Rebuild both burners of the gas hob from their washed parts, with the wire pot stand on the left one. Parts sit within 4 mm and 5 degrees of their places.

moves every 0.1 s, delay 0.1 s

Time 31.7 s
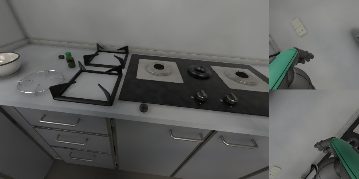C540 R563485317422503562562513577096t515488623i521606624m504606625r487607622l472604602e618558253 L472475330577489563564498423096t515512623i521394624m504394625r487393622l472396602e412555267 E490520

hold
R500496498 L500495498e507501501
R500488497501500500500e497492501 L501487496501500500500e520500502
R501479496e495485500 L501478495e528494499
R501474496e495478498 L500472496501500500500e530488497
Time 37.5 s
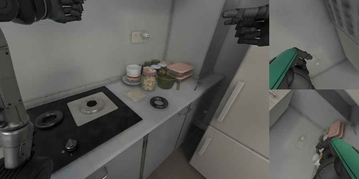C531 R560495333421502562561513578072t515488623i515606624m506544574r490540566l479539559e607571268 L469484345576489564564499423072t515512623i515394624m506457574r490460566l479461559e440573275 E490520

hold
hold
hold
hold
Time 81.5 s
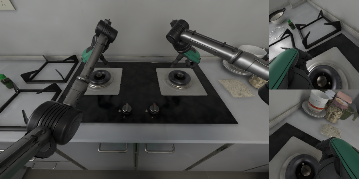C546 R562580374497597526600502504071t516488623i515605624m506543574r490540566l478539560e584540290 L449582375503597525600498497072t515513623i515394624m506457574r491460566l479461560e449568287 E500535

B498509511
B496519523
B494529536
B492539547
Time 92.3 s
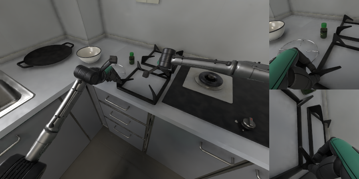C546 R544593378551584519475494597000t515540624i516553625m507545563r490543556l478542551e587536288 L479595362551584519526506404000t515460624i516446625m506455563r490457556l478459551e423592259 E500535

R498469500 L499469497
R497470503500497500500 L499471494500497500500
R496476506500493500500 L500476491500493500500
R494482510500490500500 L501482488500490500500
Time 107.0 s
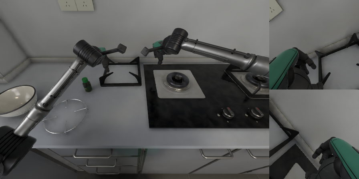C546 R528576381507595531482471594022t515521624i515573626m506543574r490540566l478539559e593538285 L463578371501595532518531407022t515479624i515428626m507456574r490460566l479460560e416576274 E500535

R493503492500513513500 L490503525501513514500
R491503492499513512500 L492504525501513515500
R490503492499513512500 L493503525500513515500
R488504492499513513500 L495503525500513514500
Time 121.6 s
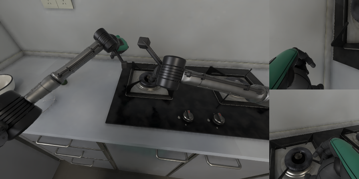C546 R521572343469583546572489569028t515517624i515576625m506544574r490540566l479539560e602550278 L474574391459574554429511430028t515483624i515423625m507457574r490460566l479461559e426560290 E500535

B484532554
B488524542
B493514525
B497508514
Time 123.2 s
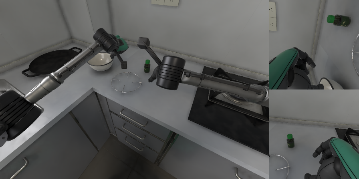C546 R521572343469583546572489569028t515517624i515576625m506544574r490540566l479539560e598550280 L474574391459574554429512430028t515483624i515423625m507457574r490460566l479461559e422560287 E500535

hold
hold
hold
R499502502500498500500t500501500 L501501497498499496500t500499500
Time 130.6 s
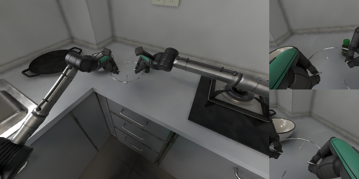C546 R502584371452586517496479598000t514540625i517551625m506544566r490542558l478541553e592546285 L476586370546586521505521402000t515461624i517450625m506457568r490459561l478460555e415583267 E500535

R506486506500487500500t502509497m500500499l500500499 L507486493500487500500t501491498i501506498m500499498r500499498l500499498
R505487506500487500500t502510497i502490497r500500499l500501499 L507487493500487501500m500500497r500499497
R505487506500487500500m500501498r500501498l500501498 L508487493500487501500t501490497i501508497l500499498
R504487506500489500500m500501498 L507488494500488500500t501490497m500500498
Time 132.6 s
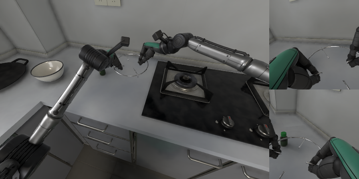C546 R505574375449586500464479591000t514539625i517548625m506545563r490543556l478542551e590542286 L481576365536587535537521409000t515461625i517450625m506456568r490458560l478459555e423585270 E500535

B505488482
B508477466
B512466451
B514459442
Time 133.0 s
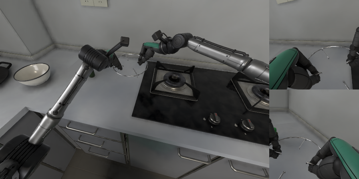C546 R506574375450587500463479591000t513539625i517548625m506545563r490543556l478542551e594542287 L482576365538586535537520409000t514461625i517450625m506456568r490458560l478459555e427585270 E500535

B513458441
B511464447
B509474461
B505487479
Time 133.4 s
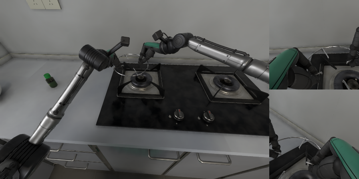C546 R505574375449586500464479591000t514539625i517548625m506545563r490543556l478542551e590542285 L481576365536587534537521409000t514461625i517450625m506456568r490458560l478459555e423585269 E500535

hold
hold
L497499499
hold
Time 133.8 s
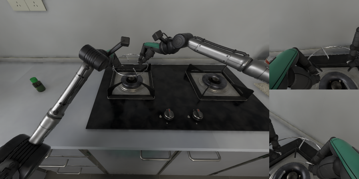C546 R506574375450586500464479591000t513539625i517548625m506545563r490543556l478542551e592542286 L481576365537586535537521409000t514461625i517450625m506456568r490458560l478459555e425585270 E500535

hold
hold
hold
hold
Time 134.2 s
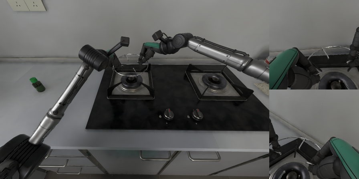C546 R505574375449586500464479591000t513539625i517548625m506545563r490543556l478542551e591542286 L481576365537586535537521409000t514461625i517450625m506456568r490458560l478459555e424585270 E500535

hold
hold
R502512499497501501500 L501510500497501501500
R503525499494501501500 L502521500494501501500
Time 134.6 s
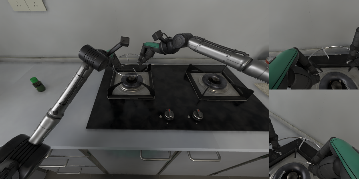C546 R506574375450586500464479591000t513539625i517548625m506545563r490543556l478542551e591542286 L481576365537586535537521409000t514461625i517450625m506456568r490458560l478459555e424585270 E500535

R503531499494501501500 L502526500494501501500
R502528499495501501500 L502525501495502501500
R502523499497501501500 L501522500497501501500
R501518499 L501518499
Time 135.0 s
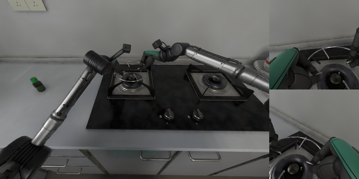C546 R507587374448585493466487593000t513539625i517548625m506545563r490543556l478542551e589548286 L482588365536590526534513407000t514461625i517450625m506456568r490458560l478459555e425586268 E500535

R500513500 L500513499
R500508500 L500508499
R500503500 L500503500
hold
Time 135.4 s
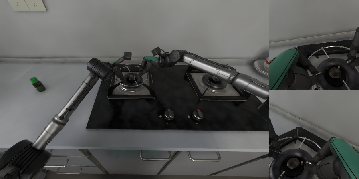C546 R507592374448585493466487593000t513539625i517548625m506545563r490543556l478542551e589550286 L482593365535590526535513407000t514461625i517450625m506456568r490458560l478459555e425588267 E500535

R500500499
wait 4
R501500500
hold
hold
hold
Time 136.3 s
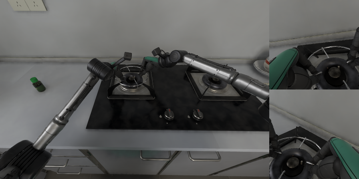C546 R507592374448585493466486593000t513539625i517548625m506545563r490543556l478542551e589550286 L482593365535590526535513407000t514461625i517450625m506456568r490458560l478459555e426588267 E500535

Rt502508498i501497499m500499505r500499502l500500503 Lt501497499i501503499
Rt501502500i500502501m500500506r500498506l500499504 Lt499500500i500499500
Rt501496500i499506501m500500506r500499504l501497506 Lt500501500
Rt501491499i498511500m500500506r500497504l500499503 Lt500501500i499498501
Rt501490499i498514501m500499505r500498504 Lt500501500i499497501
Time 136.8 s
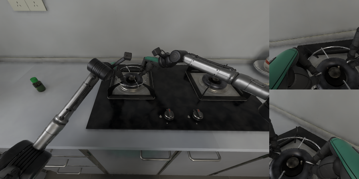C546 R507592374448585493466486593000t514536625i516553626m506544570r490541561l478540556e589550285 L482593365535590526535513407000t514464625i517450625m506456568r490458560l478459555e426588267 E500535

Rt501492499i499510499l500500502 Lt501503499i499492500m500500502r500501501l500500501
Rt500494500 Lt501508499i499488500m500500504r500501503l500500502
Rm500500501r500501502l501499503 Lt501506500m500500505r500502503
Rt500499500l501499502 Lt500503500m500500502r500501503l500500502
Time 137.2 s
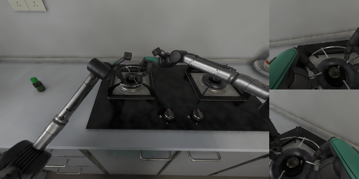C546 R507592374448585493466486593010t515528624i516563625m506544574r490539565l478540558e589550286 L482593365536590526535513407004t515468624i516441625m506457571r490459562l478460556e425588267 E500535

Lm500500502
R500495499 L500495500r500500502l500500501
R500486499t500501500e503490501 L500486500l501501502
R500475500t500502500 L500475500m500500501
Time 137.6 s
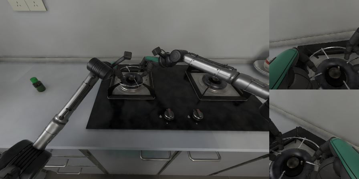C546 R507590374448585493466487593010t515528624i516563625m506544574r490540566l479539560e590548285 L482590365536590526535513407008t515470624i516437626m506457574r490460565l478460558e426587268 E500535

R499467501t500503500 L499467499
R500466500 L500466499
R500470500 L500471500e500488513
R500480500 L500480500
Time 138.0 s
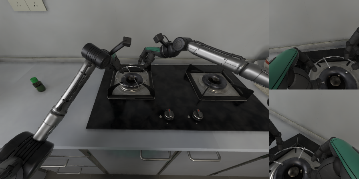C546 R507576374448585493466486593008t515531624i516563625m506544574r490540566l479539560e591543286 L482577365536590526535513407008t515470624i516437626m506457574r490460566l479461559e427583273 E500535

hold
R500498500
L500499500
L500499500
hold
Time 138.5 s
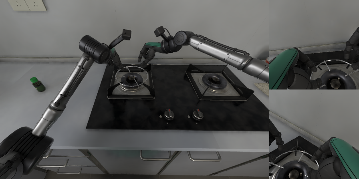C546 R507574374448585493466486593007t515531624i516563625m506544574r490540566l479539560e591542286 L482575365536590526535513407008t515470624i516437626m506457574r490460566l479461559e427582274 E500535

R501498498t500495500i499504500 L499499498t500502500i499498500
R504493488t500490500i499510500 L495494489t500508500i499492500
R509487477t500485500i500515500 L490487477t500513500i499487500
R513481467t500483500i500517500 L487481467t500517500i500483500
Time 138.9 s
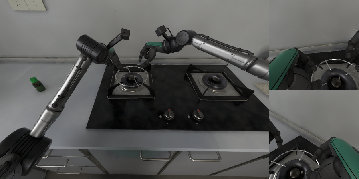C546 R508572371448585493466486593017t515524624i515570625m506544574r490540566l479539560e593541285 L480573362536590526535513407015t515474625i515432626m506456574r490460566l479461559e426582273 E500535

R515478461t500482500i500517500e532487477 L485479461t500518500i500483500
R515478460499500500500t500482500i500517500 L484478460t500518500i500483500
R515479462t500482500i500516500 L484480461t500518500i500483500
R512481468t500483499i500516499 L486483468499501501500t500517498i500483498
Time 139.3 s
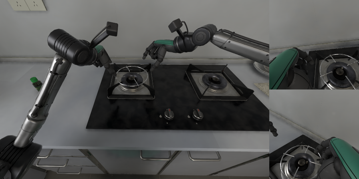C546 R515564355448585494467486593051t515502624i515592625m506544574r490540566l479539560e606537276 L474564346536589527535514407049t515497625i515409626m506456574r490460566l479461559e420583269 E500535

R509486475 L490487476t500513498i500488498
R505493486i500505499 L494493487
L498498495
R500499500
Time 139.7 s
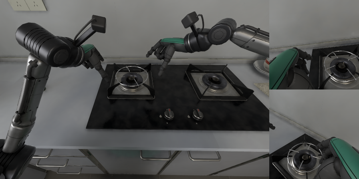C546 R518559347448585494466487593072t515488623i515606624m506544574r490540566l479539560e612535269 L470560338535590526534514407072t515513623i515396624m506456574r490460566l479461559e416584267 E500535

hold
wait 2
L500499500
R500499500
L501499500
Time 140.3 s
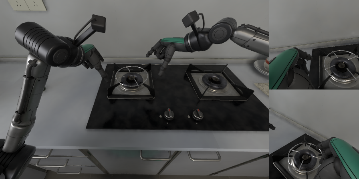C546 R518559347448585493466487593072t515488623i515605624m506544574r490540566l479539560e612535269 L471560338535590526534513407072t515513623i515396624m506456574r490460566l479461559e416583267 E500535

hold
hold
hold
hold
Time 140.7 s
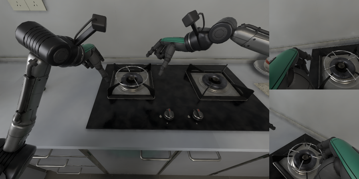C546 R518559347448585493466487593072t515488623i515605624m506544574r490540566l479539560e612535269 L471559338535590526534513407072t515513623i515396624m506456574r490460566l479461559e417583267 E500535

hold
hold
hold
hold
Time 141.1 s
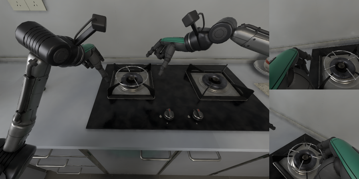C546 R518559347448585493466487593072t515488623i515605624m506544574r490540566l479539560e612535269 L471559338535590526534513407072t515513623i515396624m506456574r490460566l479461559e417583267 E500535

hold
